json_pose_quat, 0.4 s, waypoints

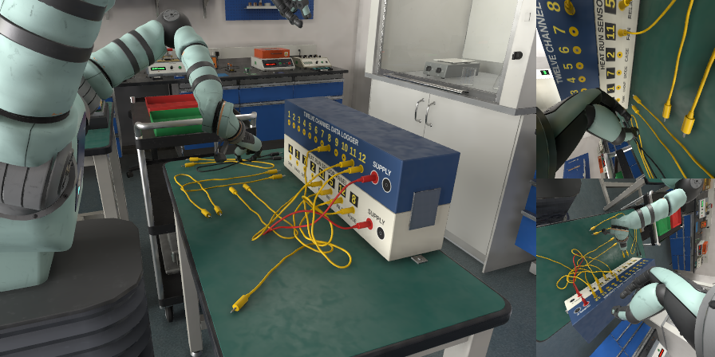R 505 -98 449, 46 -38 -80, 0 90 -43, 9, tips 13 24 104, 13 54 105, 5 37 63. L 494 219 92, -3 65 -76, -100 3 6, 8, tips 12 -25 104, 13 -54 105, 6 -37 63. Base. Camera 218 -733 458, 31 87 -39, 94 -34 -1
{"right": {"position": [0.505, -0.098, 0.449], "rotation": [0.229, -0.052, 0.948, -0.213], "gripper": 0.009, "thumb": [0.013, 0.024, 0.104], "index": [0.013, 0.054, 0.105], "middle": [0.005, 0.037, 0.063]}, "left": {"position": [0.494, 0.219, 0.092], "rotation": [0.228, -0.646, 0.680, 0.262], "gripper": 0.008, "thumb": [0.012, -0.025, 0.104], "index": [0.013, -0.054, 0.105], "middle": [0.006, -0.037, 0.063]}, "base": [0.000, 0.000, 0.000]}

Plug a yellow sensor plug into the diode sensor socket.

{"right": {"position": [0.504, -0.099, 0.452], "rotation": [0.228, -0.052, 0.948, -0.215], "index": [0.012, 0.055, 0.105]}, "left": {"position": [0.497, 0.210, 0.046], "rotation": [0.215, -0.710, 0.614, 0.268], "thumb": [0.012, -0.024, 0.105], "middle": [0.005, -0.037, 0.062]}}
